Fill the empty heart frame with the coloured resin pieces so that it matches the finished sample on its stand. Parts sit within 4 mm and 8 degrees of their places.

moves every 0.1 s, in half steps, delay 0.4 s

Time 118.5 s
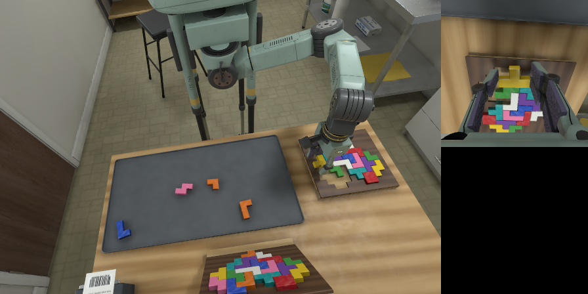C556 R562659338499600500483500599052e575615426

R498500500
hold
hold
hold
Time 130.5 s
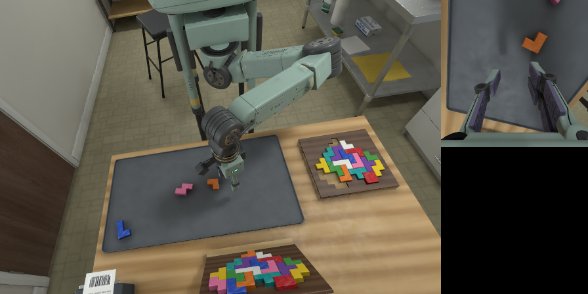C556 R489656325500600500461500592046e560603386

R436522500500526502500
R472518499500512502500
R492514500
R500508498
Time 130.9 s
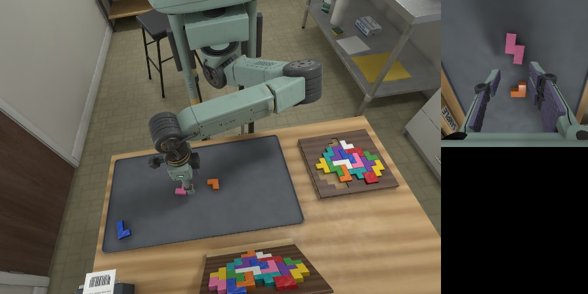C556 R460659325501600500501500600046e543604366

hold
hold
hold
R500512500
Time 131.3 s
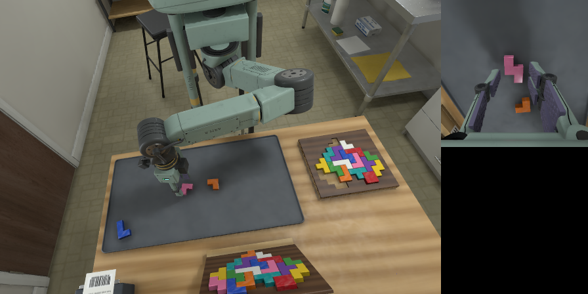C556 R454662325500600500509500600046e537606360

R502524500
R500528500
R500524500500498500480
R500514500
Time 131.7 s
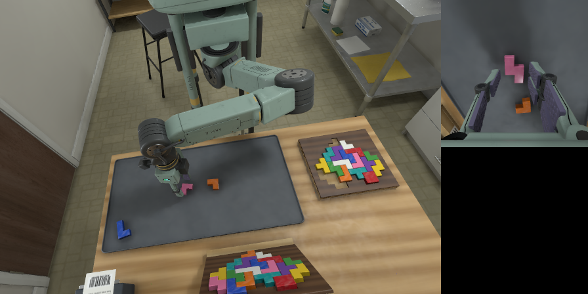C556 R454663325500600500509500600046e537606360

hold
hold
hold
hold
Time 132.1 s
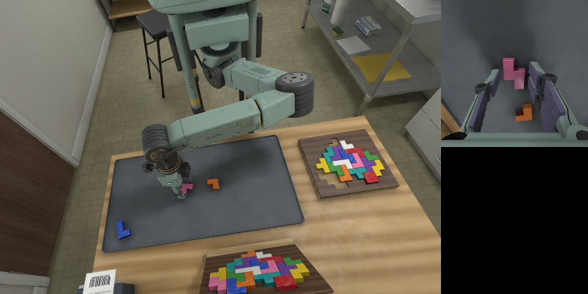C556 R454668325500600500508500600044e538608359

hold
hold
R500498500
R500488500
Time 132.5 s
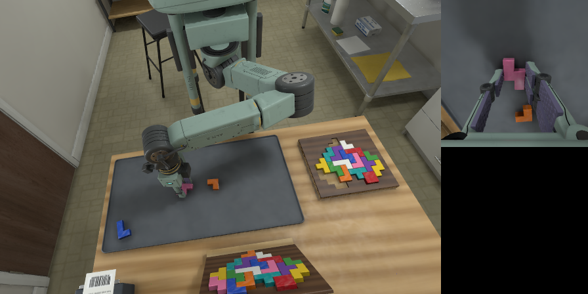C556 R454668325500600500508500600035e538609359

R502476500
R510468500500496500500
R526464503500488500500
R564462504500470500500e547504536
R604466507500454500500e572516556
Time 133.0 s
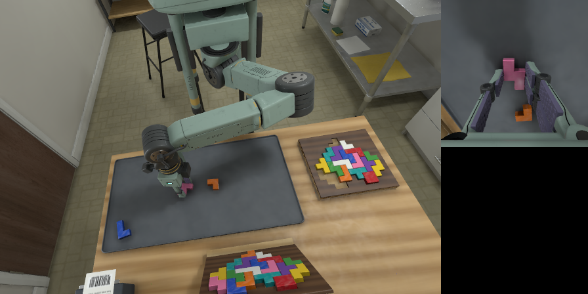C556 R454667325500600500508500600035e538608359

R632476508500442500500e583508581
R648482509502432500500
R650490509502430500500
R656498509502428498500
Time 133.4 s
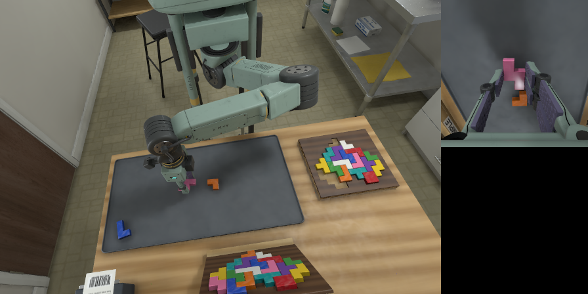C556 R461660325500600500497500600035e542606364

R656500511500430498500
R656500511500430498500
R656500511500428498500
R656502509500428498500
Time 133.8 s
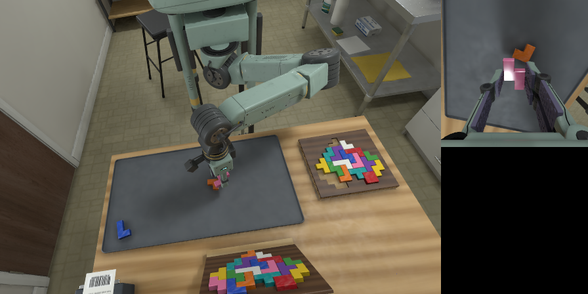C556 R490656327499600500453500588035e560608383

R654504509500430498500
R654506509500430498500
R638512508500436498500
R622516506500444498500
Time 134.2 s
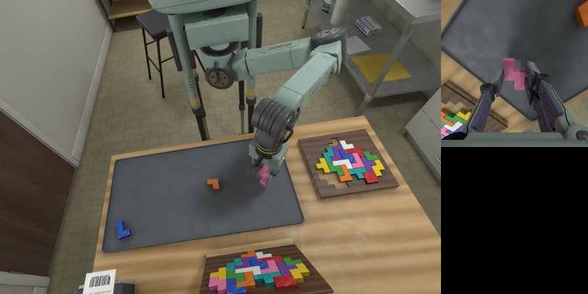C556 R523656329499600500415499553035e570608405

R582518503500464498500
R542518501500482498500
R514514500500494498500
R504510500
